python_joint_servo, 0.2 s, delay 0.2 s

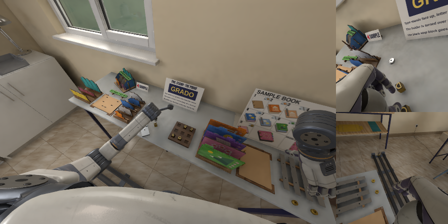R joints -22 119 4 139 -90 93 34, 298 -431 1007, 30 -27 -92, -86 -49 -14, 96, tips 15 -12 123, 21 106 124, 4 106 125, -13 107 122, -28 104 102. L joints 23 21 -35 104 -2 -90 63, 557 174 824, 3 -4 -100, -89 -46 -1, 10, tips 15 -29 123, 16 -65 125, 6 -44 74, -10 -40 66, -21 -39 59. Torso joints 720. Base. Head 10 50. Camera 126 13 1427, 63 11 -77, 17 -99 0
right.servo_j([-0.377, 2.071, 0.072, 2.419, -1.568, 1.618, 0.601])
right.gripper.move(0.096)
right.move_thumb(0.015, -0.012, 0.123)
right.move_index(0.021, 0.106, 0.124)
right.move_middle(0.004, 0.106, 0.125)
right.move_ring(-0.013, 0.107, 0.122)
right.move_little(-0.028, 0.104, 0.102)
left.servo_j([0.393, 0.364, -0.610, 1.810, -0.036, -1.575, 1.092])
left.gripper.move(0.010)
left.move_thumb(0.015, -0.029, 0.123)
left.move_index(0.016, -0.065, 0.125)
left.move_middle(0.006, -0.044, 0.074)
left.move_ring(-0.010, -0.040, 0.066)
left.move_little(-0.021, -0.039, 0.059)
torso.move(0.720)
base.move(0.000, 0.000, 0.000)
head.move(0.166, 0.874)

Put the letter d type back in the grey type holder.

right.servo_j([-0.380, 2.071, 0.073, 2.419, -1.569, 1.617, 0.602])
left.servo_j([0.291, 0.428, -0.468, 1.815, 0.121, -1.254, 1.157])
left.gripper.move(0.013)
left.move_thumb(0.015, -0.026, 0.124)
left.move_index(0.015, -0.066, 0.125)
left.move_little(-0.021, -0.039, 0.060)
head.move(0.164, 0.875)
